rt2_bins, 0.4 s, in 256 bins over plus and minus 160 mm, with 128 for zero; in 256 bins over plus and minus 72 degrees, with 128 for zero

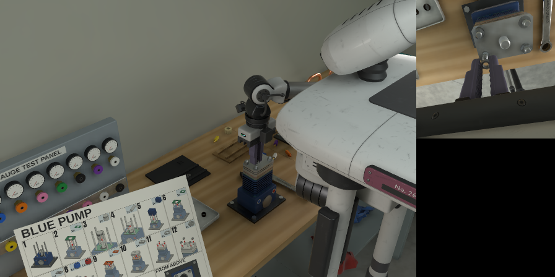R 495 -47 1026, 0 1 -100, 2 -100 -1, 12. Base. Camera -176 713 1751, 64 -55 -54, -67 -74 -3

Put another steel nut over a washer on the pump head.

0 128 129 123 128 128 128 234 128 128 128
